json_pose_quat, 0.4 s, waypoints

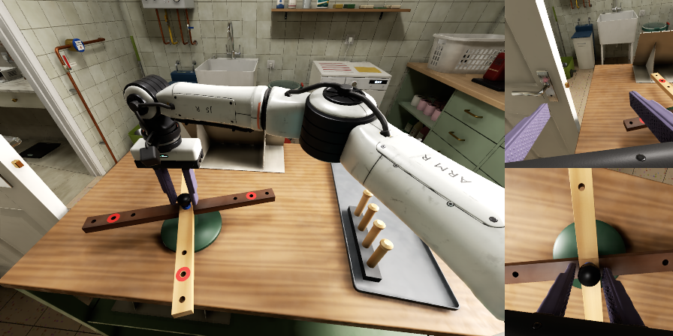R 532 38 121, 1 -1 -100, 31 95 0, 43. L 450 397 331, 89 -16 -42, -17 -98 0, 128. Base. Camera 152 -25 501, 74 -23 -63, -30 -95 0
{"right": {"position": [0.532, 0.038, 0.121], "rotation": [0.005, 0.159, 0.987, -0.003], "gripper": 0.043}, "left": {"position": [0.450, 0.397, 0.331], "rotation": [0.048, 0.840, -0.073, 0.535], "gripper": 0.128}, "base": [0.000, 0.000, 0.000]}

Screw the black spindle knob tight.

{"right": {"position": [0.533, 0.037, 0.121], "rotation": [0.001, -0.180, 0.984, -0.005]}, "left": {"rotation": [0.048, 0.839, -0.074, 0.536]}}
